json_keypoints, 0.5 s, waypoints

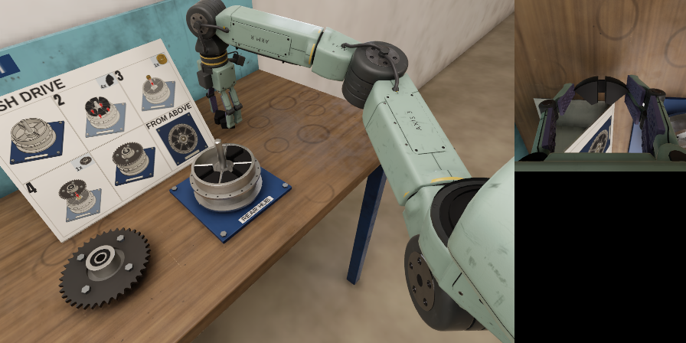R 858 41 73, 9 0 -100, -97 -22 -9, 76. Base. Camera 184 275 492, 67 -31 -67, -50 -86 -10
{"arm": {"points": [847.3, 40.7, 192.4, 904.2, 51.0, 77.0, 811.4, 30.1, 68.8]}, "base": [0.0, 0.0, 0.000]}

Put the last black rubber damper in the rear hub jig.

{"arm": {"points": [774.9, 67.2, 234.8, 848.9, 102.6, 136.5, 788.2, 43.0, 109.8]}}
